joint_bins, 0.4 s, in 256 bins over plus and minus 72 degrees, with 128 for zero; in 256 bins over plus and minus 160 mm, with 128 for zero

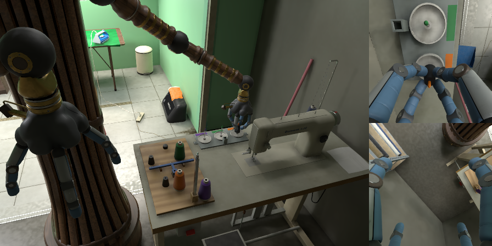R joints 24 85 -83 96 85 -97 -18, 678 -2 553, 0 0 -100, 0 100 0, 195, tips 0 -110 179, 109 0 179, 0 109 179, -109 0 179. L joints -71 -52 88 48 61 -64 -20, 195 906 69, 0 0 -100, -83 -55 0, 23, tips 0 20 178, 22 0 179, 0 -23 179, -21 0 179. Torso joints 660. Base. Camera 1165 37 1010, -71 37 -60, 45 89 3

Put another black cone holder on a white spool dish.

128 128 128 128 128 128 128 255 128 128 128 128 128 128 128 128 128 128 128 128 144 126 121 157 122 117 142 70 128 142 128 141 128 128 128 115 127 115 128 127 128 128 128 128
